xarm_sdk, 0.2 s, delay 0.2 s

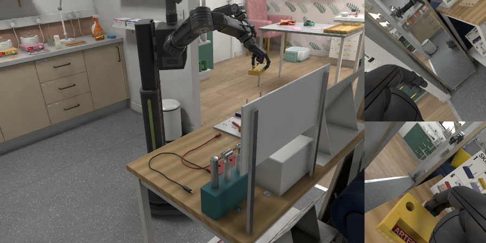R 500 -283 1046, 0 -1 -100, 88 -47 0, 50, tips 13 7 105, 20 70 105, 5 70 105, -9 36 47, -18 35 43. L 522 249 1090, 0 0 -100, -72 70 0, 77, tips 13 5 105, 20 -84 106, 5 -84 106, -8 -34 55, -18 -33 50. Base. Camera 180 -1822 1495, -5 90 -43, 100 3 -6
right.set_servo_cartesian([500.0, -282.5, 1046.1, 179.7, 0.5, 61.9])
right.set_gripper_position(527)
right.move_thumb(13.2, 7.4, 104.8)
right.move_index(19.6, 70.0, 105.2)
right.move_middle(5.3, 69.9, 105.4)
right.move_ring(-8.7, 35.9, 46.8)
right.move_little(-18.3, 35.1, 42.7)
left.set_servo_cartesian([521.6, 249.3, 1090.0, -179.8, 0.0, -134.1])
left.set_gripper_position(807)
left.move_thumb(12.7, 5.1, 104.6)
left.move_index(20.0, -84.1, 105.5)
left.move_middle(5.2, -84.0, 105.7)
left.move_ring(-8.0, -34.3, 55.1)
left.move_little(-18.2, -33.0, 49.8)
base.move(0.0, 0.0, 0.0)

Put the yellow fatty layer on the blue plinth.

right.set_servo_cartesian([471.3, -387.0, 1017.6, 179.9, 2.0, 49.5])
right.set_gripper_position(369)
right.move_thumb(15.1, 42.0, 96.6)
right.move_index(18.6, 51.1, 102.2)
right.move_middle(4.4, 52.7, 101.1)
right.move_ring(-8.8, 36.2, 46.5)
right.move_little(-17.9, 35.1, 42.7)
left.set_servo_cartesian([521.8, 249.3, 1089.9, -179.8, 0.1, -134.0])
left.set_gripper_position(808)
left.move_thumb(13.0, 5.8, 104.8)
left.move_middle(5.2, -84.2, 105.7)
left.move_ring(-8.0, -34.3, 55.2)
left.move_little(-18.2, -33.2, 49.4)
base.move(-0.1, -0.1, 0.0)
